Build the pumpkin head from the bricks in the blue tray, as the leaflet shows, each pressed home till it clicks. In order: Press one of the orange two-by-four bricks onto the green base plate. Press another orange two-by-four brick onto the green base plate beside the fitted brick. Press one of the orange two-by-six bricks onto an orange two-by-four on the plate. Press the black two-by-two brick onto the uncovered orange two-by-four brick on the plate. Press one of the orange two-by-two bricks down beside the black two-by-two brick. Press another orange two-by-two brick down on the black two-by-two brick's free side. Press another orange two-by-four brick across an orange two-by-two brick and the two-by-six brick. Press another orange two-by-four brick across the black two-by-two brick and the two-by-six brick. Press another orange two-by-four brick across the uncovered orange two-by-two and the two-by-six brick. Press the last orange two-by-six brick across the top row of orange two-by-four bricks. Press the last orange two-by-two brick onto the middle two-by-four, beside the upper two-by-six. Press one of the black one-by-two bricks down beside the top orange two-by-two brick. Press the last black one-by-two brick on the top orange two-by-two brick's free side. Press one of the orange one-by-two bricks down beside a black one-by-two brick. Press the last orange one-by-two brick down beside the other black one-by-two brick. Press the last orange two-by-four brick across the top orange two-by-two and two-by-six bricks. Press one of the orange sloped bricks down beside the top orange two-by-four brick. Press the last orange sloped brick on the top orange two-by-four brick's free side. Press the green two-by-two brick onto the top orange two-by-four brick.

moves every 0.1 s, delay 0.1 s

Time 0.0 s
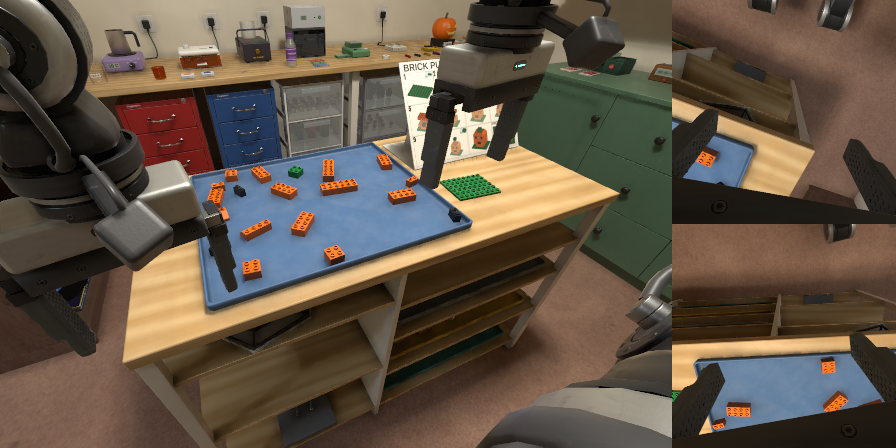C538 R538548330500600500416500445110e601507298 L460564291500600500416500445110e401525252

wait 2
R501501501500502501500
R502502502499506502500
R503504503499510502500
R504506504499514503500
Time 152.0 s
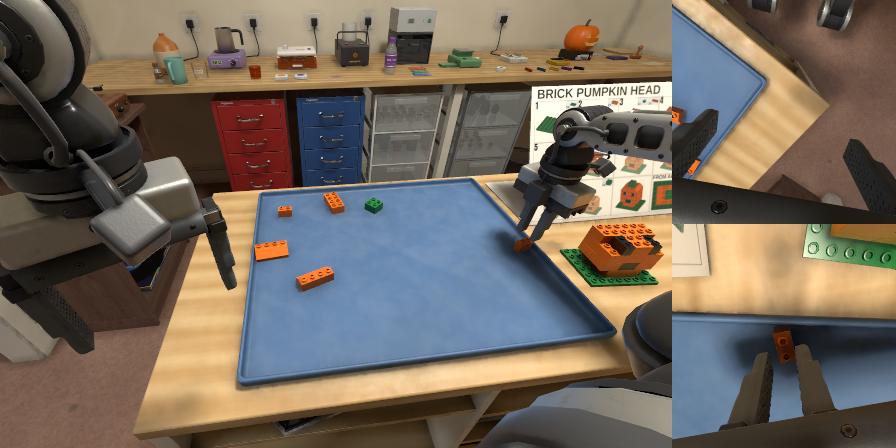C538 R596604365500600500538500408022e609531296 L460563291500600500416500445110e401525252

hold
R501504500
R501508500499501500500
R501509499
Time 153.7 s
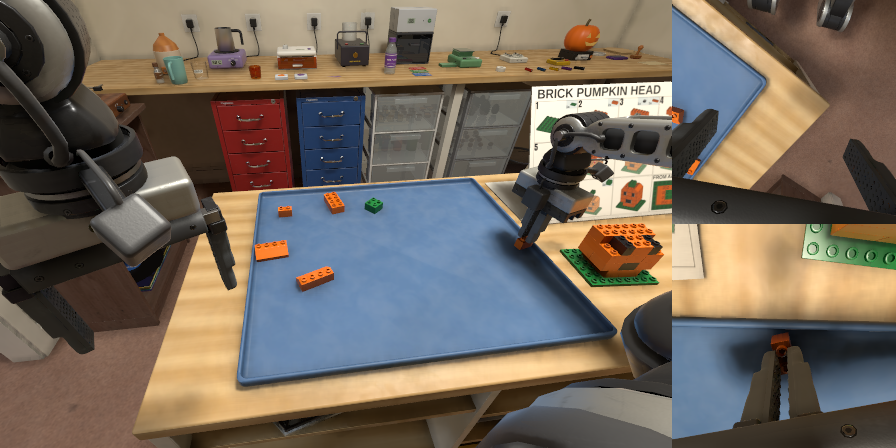C538 R596605365500600500538500407009e609531297 L460563291500600500416500445110e401525252

R511475493500486500500
R516478489500478500500
R520482487500472500500
R522484486500470500500
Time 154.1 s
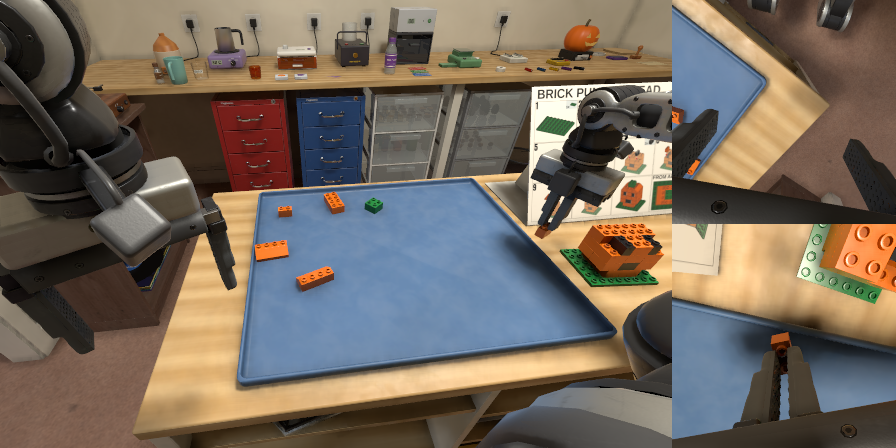C538 R602594361500600500560500420009e611527292 L460563291500600500416500445110e401525252

R523485485500470500500
R523485485500469500500e506495483
R523485485499469500500
R523485486500469500500
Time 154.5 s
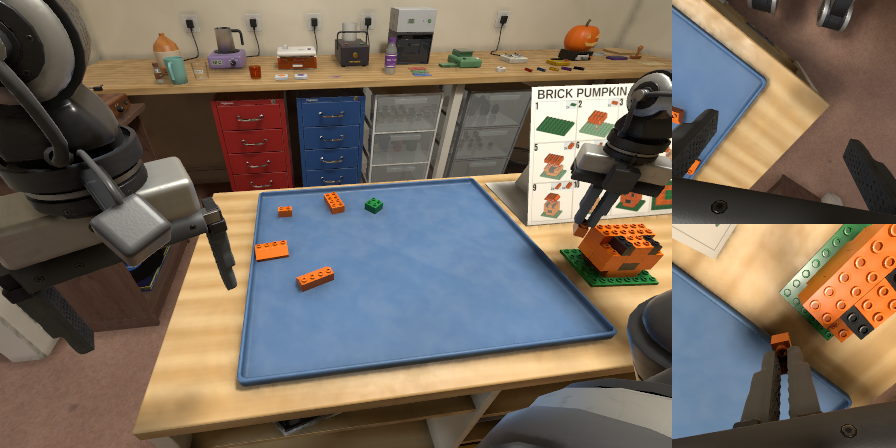C538 R612588355500600500589500455009e613522284 L460563291500600500416500445110e401525252

R522486486500469500500
R519490488500474500500
R515497490500480500500
R509505494500487499500
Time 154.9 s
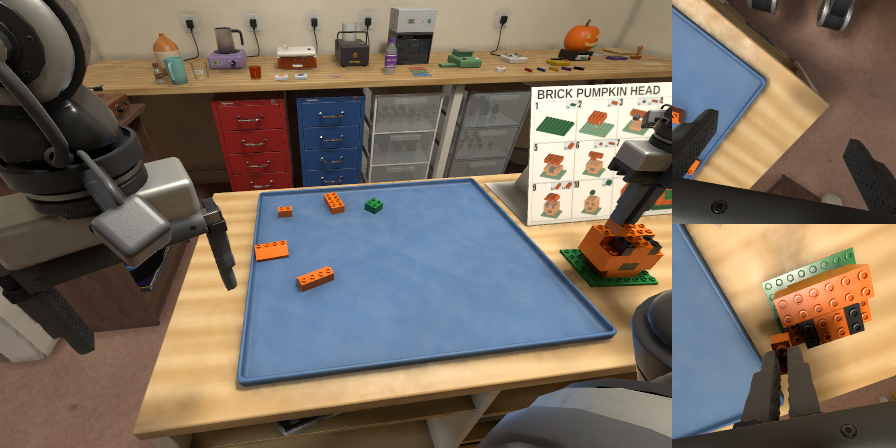C538 R620583349500600500600500495009e615520278 L460563291500600500416500445110e401525252

R504510498500494499500
R501508500
hold
hold
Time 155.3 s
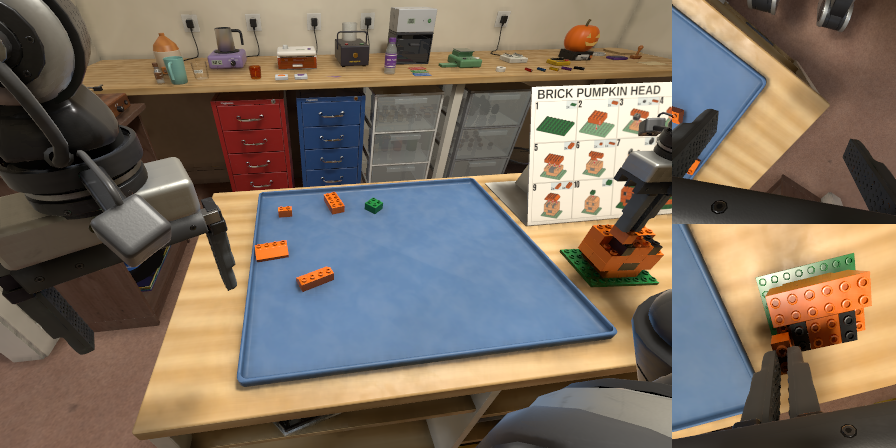C538 R622586348501600500600499504009e615520277 L460563291500600500416500445110e401525252

R499500500
R500501500
R500505501499500501500
R501509501499499501500
R501512502
R501512502
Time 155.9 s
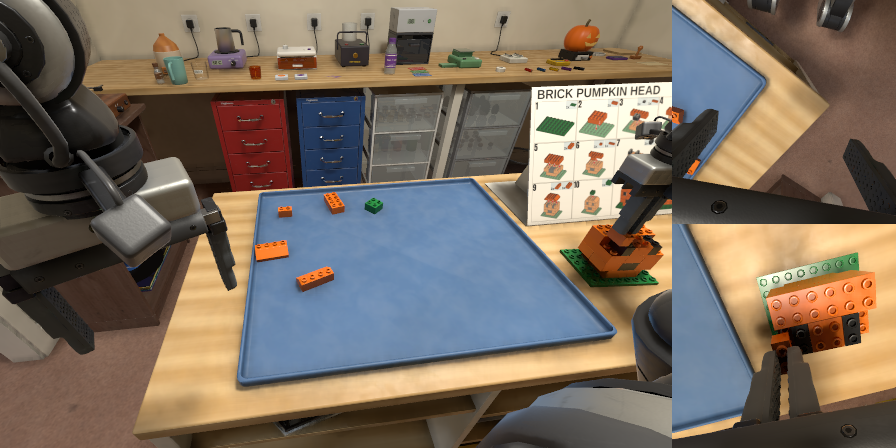C538 R622588348500600499600500504009e615521278 L460563291500600500416500445110e401525252

R501510501
R501507500
R500504500
R500503500
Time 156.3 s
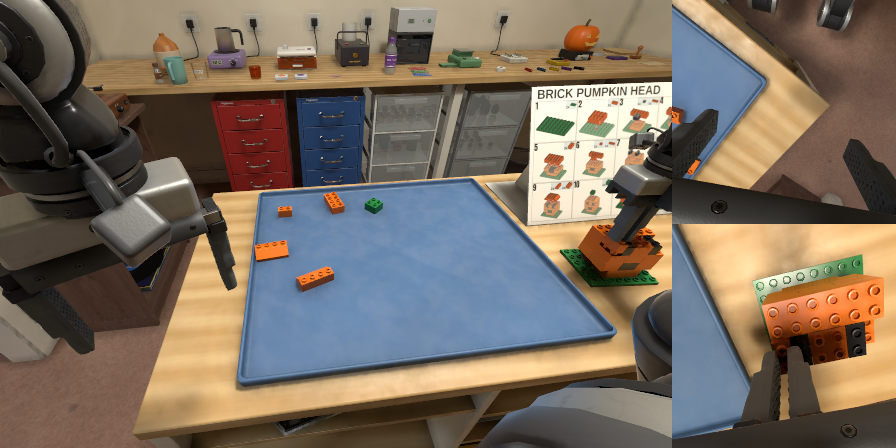C538 R623592349500600499600500505009e615522279 L460563291500600500416500445110e401525252

R500503500
R500503500
R500502500
R500501500
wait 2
R500501500500500500510
R500501500500500500506
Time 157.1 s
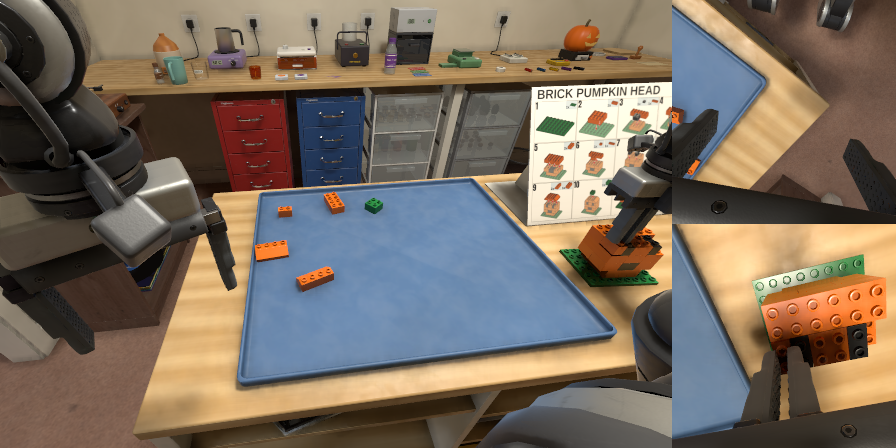C538 R623593349500600500600500505009e615522279 L460563291500600500416500445110e401525252

hold
hold
R500498500
R500493500
